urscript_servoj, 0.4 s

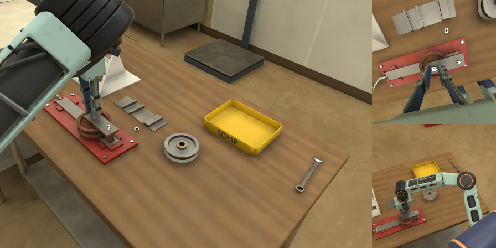R joints 13 53 68 97 -52 69 -110, 468 265 88, -1 0 -100, -2 -100 0, 22. Torso joints 375. Base. Camera 129 -385 619, 58 51 -63, 69 -72 6
servoj([0.2282, 0.9213, 1.1872, 1.6892, -0.9116, 1.1970, -1.9245])
rq_move(214)
set_torso([0.375])
set_base([0.000, 0.000, 0.0000])

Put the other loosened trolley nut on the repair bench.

servoj([0.1919, 0.8514, 1.1018, 1.6892, -0.8296, 1.1402, -1.5280])
set_base([0.000, 0.000, 0.0001])
